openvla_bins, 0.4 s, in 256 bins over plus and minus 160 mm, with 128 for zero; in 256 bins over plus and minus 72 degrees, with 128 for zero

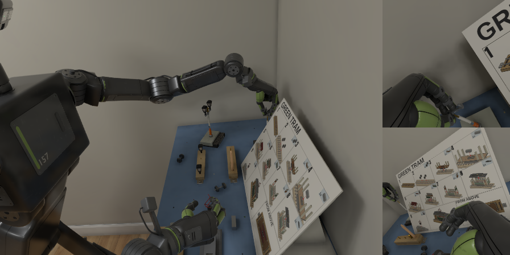R 33 199 669, 14 -17 97, 99 -7 -15, 30, tips 15 24 124, 24 69 125, 6 69 126, -10 40 66, -21 39 59. L 284 -59 963, 17 85 49, -98 18 4, 2, tips 15 -38 125, 24 -55 126, 6 -56 125, -10 -41 60, -21 -41 54. Base. Camera 635, -14 -86 -49

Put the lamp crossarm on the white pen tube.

128 128 128 128 128 128 80 128 128 128 128 128 128 128 128 128 128 128 128 128 128 128 129 132 130 128 128 128 0 128 128 128 128 128 128 128 128 128 128 128 128 128 128 128 128 128 128
